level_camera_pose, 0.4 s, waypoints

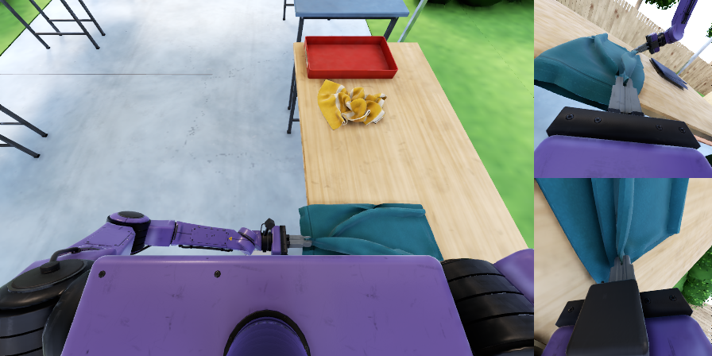R 568 699 23, 0 79 61, 0 -61 79, 3. L 136 701 100, 100 4 0, 1 -31 -95, 3. Base. Head 0 64. Camera 733, 0 90 44, 100 0 0
R642675256500579561500439579003 L534675275600504500501469405003 B500500500 E500500

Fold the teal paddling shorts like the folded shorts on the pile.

R642675256500579561500439579018 L534675275600504500501469405013
